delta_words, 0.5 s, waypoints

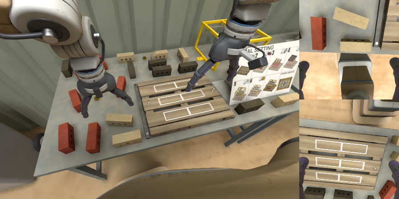R 187 282 277, 0 100 0, -95 0 -31, 126, tips 0 -74 146, 0 74 147. L -135 354 228, 0 100 0, 95 0 31, 126, tips 0 75 146, 0 -74 147. Base. Camera 610, 0 80 60, 100 0 0

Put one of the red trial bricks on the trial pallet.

R right 0 close 21t500513499i500487499 L left 21 down 20 away 16 tipaway 2 ccw 3 tipleft 1 close 21t500486500i500515501
